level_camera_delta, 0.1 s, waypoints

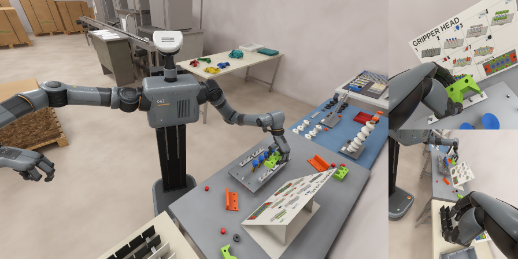R -487 487 373, 1 100 0, 100 -1 10, 33, tips 17 22 124, 26 71 125, 6 71 124, -13 40 67. L 441 702 673, -22 98 -3, -69 -13 71, 38, tips 16 -19 123, 26 -74 125, 6 -74 125, -13 -42 56. Base. Camera 898, 1 61 79, 100 -2 0

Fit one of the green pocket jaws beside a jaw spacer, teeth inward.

R500500499500501500499t500499500i500500500m500500500r500500500 L489514502500507501486t503469491i499516496m500516495r500500501 B500500500
